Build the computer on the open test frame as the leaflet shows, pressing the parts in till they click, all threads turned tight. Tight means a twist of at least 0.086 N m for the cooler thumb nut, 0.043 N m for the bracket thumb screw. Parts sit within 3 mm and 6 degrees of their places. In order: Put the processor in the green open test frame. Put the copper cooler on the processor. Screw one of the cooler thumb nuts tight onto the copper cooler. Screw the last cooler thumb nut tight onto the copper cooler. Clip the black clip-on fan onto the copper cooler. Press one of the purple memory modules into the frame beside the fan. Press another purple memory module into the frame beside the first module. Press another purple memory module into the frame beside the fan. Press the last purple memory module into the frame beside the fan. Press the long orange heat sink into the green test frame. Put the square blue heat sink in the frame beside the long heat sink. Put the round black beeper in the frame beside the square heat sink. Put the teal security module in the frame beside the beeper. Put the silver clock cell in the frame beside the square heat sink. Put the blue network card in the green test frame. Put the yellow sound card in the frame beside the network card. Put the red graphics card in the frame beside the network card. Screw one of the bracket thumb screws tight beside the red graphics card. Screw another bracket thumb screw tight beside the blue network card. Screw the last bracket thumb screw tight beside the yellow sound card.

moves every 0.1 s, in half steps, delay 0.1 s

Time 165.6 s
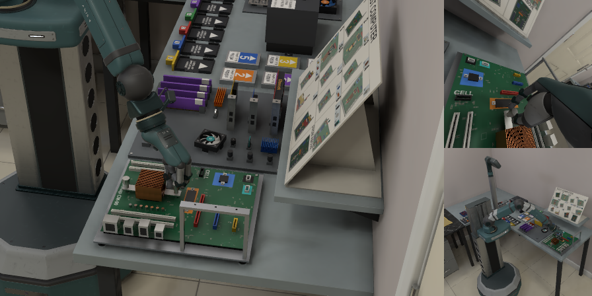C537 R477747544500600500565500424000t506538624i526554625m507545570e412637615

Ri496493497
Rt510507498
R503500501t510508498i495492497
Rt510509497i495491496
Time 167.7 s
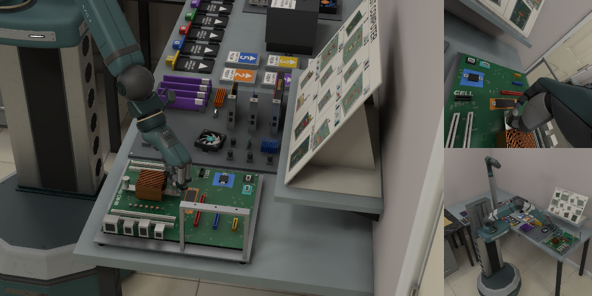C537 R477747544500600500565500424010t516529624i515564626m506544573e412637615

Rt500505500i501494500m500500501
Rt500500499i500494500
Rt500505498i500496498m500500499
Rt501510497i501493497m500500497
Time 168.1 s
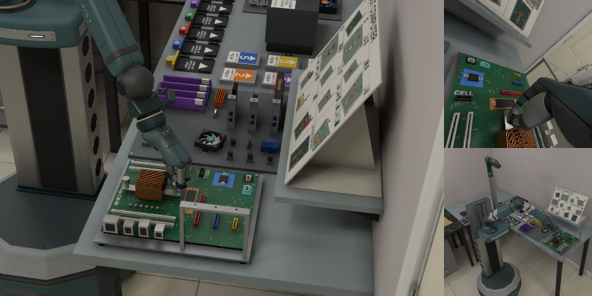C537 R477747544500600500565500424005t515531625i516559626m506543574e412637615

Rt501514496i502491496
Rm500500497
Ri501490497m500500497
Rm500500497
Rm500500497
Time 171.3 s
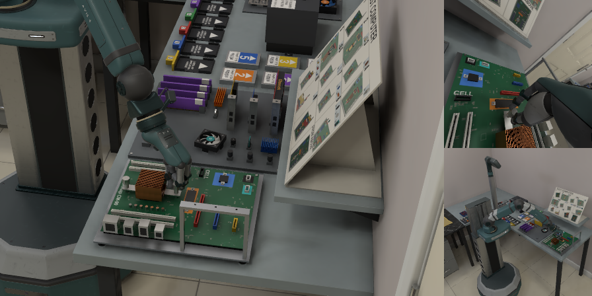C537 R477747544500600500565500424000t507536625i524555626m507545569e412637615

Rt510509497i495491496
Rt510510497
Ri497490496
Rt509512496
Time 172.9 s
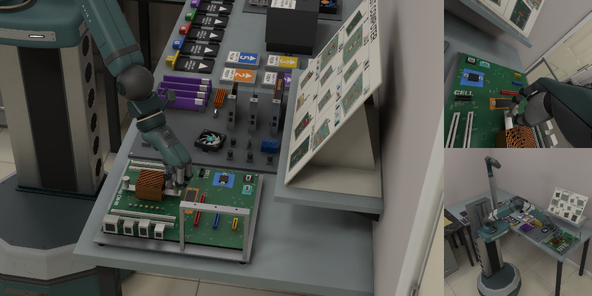C537 R477747544500600500565500424000t505538625i525554625m507545570e412637615

Rt510506499
Rt510507498i497492496
Rt510508497i496491496
Rt510509497i495491496
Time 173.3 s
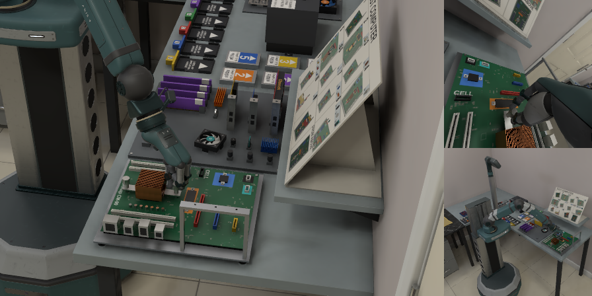C537 R477747544500600500565500424000t507536625i524556626m507545570e412637615

R500500500t510510497
Rt510511497i497490496
Rt509512496
hold
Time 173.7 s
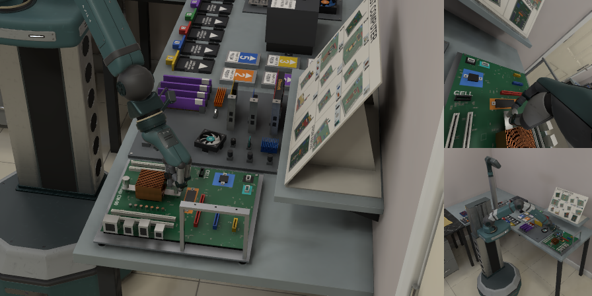C537 R477747544500600500565500424003t512533625i517558626m507545570e412637615

Rt503498500i499502500
Rt503495500i499505500
Rt502496500i500505500
Rt496498500i504503500
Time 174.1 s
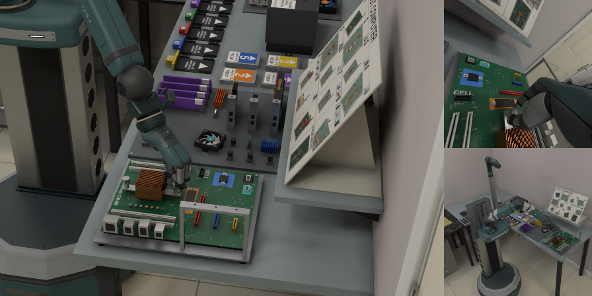C537 R477747544500600500565500424007t515531625i515560626m507545570e412637615

Rt490502500i509499500
Rt487505500i511495500
Rt491507499i508494499
Rt498507499i502492499
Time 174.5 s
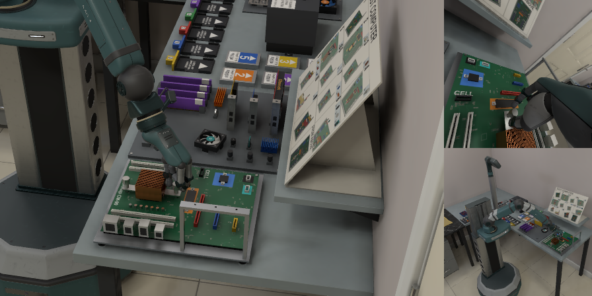C537 R478747544500600500565500424005t505532625i526560626m507545570e412637615

Rt505510499i496490498
Rt509511499i494488497
Rt510507500i496492498
Rt510506499i497493497
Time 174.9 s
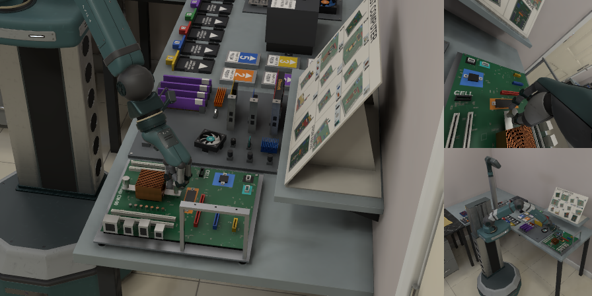C537 R477747544500600500565500424000t505538625i524554626m507545570e412637615

Rt510507498i497493496
Rt510508497i496492496
Rt510509497i496492496
Ri496491496
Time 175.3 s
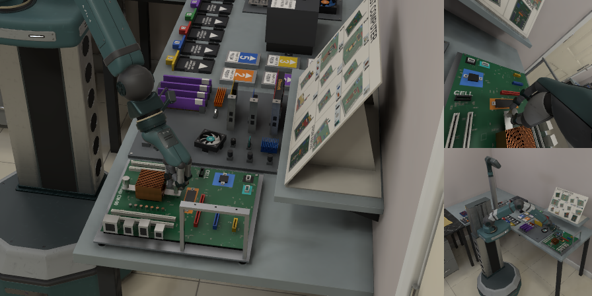C537 R477747544500600500565500424000t508535625i522556626m507545570e412637615

Rt510511497i496490496
Rt510511496
Rt509512496
Rt504499500i499501500
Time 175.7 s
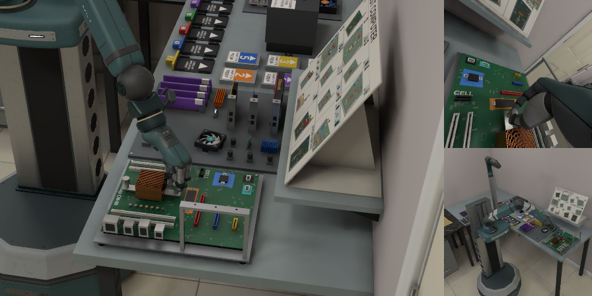C537 R477747544500600500565500424003t513533625i516558626m507545570e412637615

Rt503497500i499504500
Rt502496500i499505500
Rt498497500i502503500
Rt492500500i507501500
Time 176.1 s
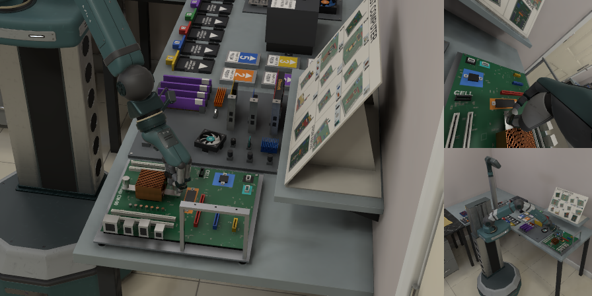C537 R477747544500600500565500424009t516529625i515562626m507545570e412637615

Rt488504500i511497500
Rt489506500i511494500
Rt495507499i505493499
Rt502509499i498491498
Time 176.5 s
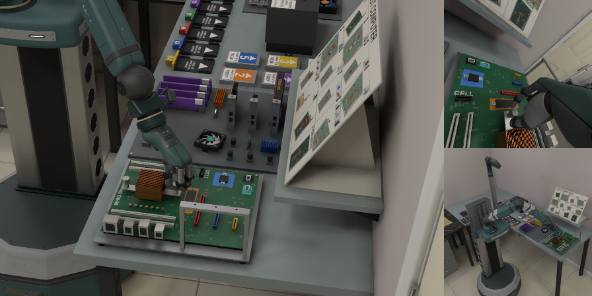C537 R478747544500600500565500424005t505532625i526560626m507545570e412637615

Rt508511498i494489497
Rt511507500
Rt510506499
Rt510507499i497493497
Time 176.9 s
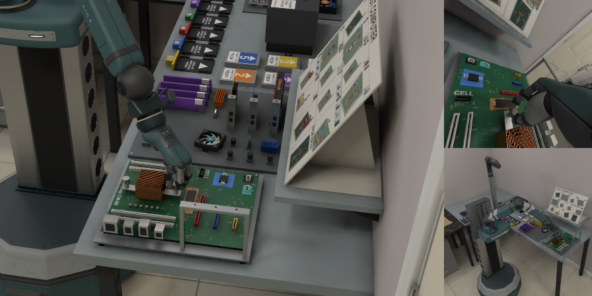C537 R477747544500600500565500424000t506537625i525554625m507545570e412637615

Rt510508498i496492497
Rt510508497i495492496
Rt510509497
Rt511510497i496491496
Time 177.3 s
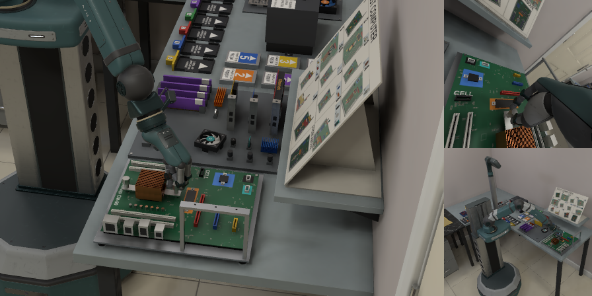C537 R477747544500600500565500424000t508535625i522556626m507545570e412637615

Rt510512496i497490496
Rt509512496
Rt504500499i498501500
Rt503498500i500503500
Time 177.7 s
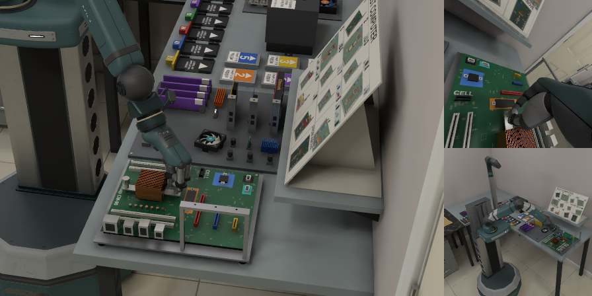C537 R477747544500600500565500424004t514533625i516558625m507545570e412637615

Rt502496500i499505500
Rt500497500i501504500
Rt494499500i505502500
Rt489502500i510498500
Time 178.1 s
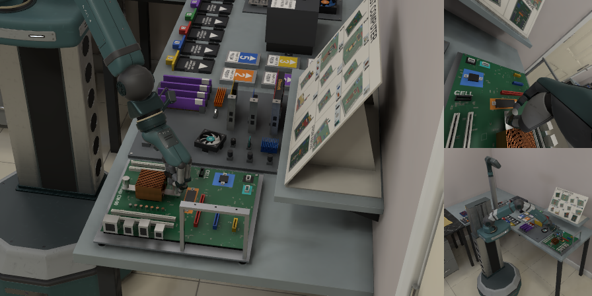C537 R477747544500600500565500424010t516529625i516563626m507545570e412637615

Rt488506500i511495500
Rt492507500i507493500
Rt499508499i501492499
Rt506510498i495489497
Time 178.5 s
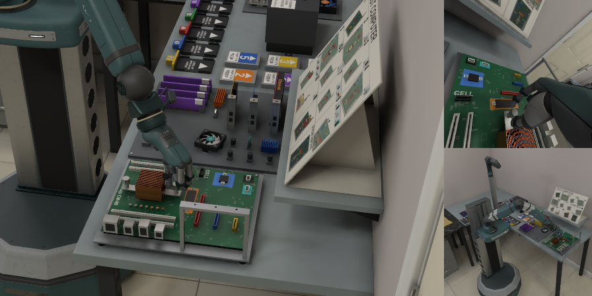C537 R477747544500600500565500424001t503535625i528557626m507545570e412637615

Rt509511498i494488496
Rt509505500i495492498
Rt510505499i497493497
R498500501i496493497
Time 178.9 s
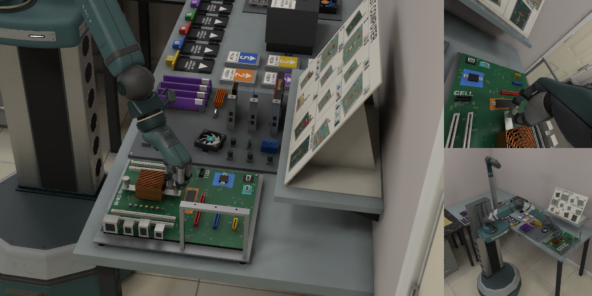C537 R478747544500600500565500424000t505538624i524554626m507545570e412637615

Rt510508498i496492496
R501500502t510509497i496491496
Rt510510497i497490496
Rt510511496i497490496
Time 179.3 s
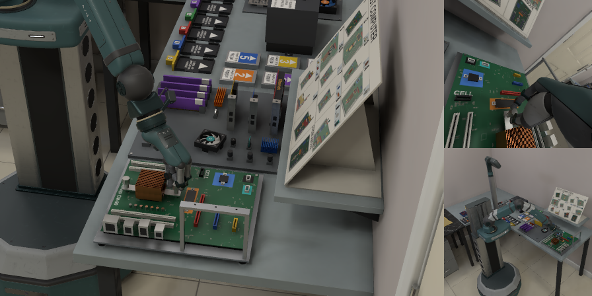C537 R477747544500600500565500424001t509535625i521557626m507545570e412637615

Ri498489496
hold
Rt504499500i499502500
Rt503496500i499505500
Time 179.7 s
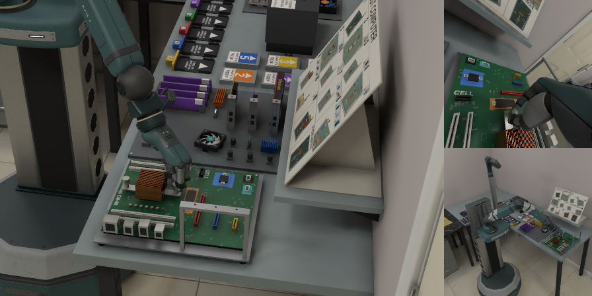C537 R477747544500600500565500424003t513533625i516558626m507545570e412637615

Rt502496500
Rt497497500i503503500
Rt491501500i508499500
R497500499t487504500i511496500
